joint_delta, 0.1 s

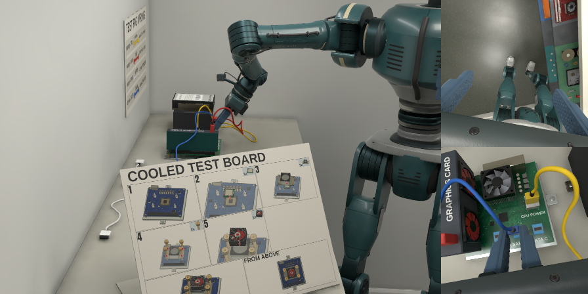R joints 92 41 123 121 144 73 61, 85 -627 87, 27 -50 -82, -88 -47 0, 15. L joints 127 45 -103 120 -61 89 -108, 350 155 353, 0 0 -100, 0 -100 0, 110. Torso joints 492. Base. Camera 1779 314 678, -83 -45 -33, -49 87 3

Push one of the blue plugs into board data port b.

R489510526488515492487485
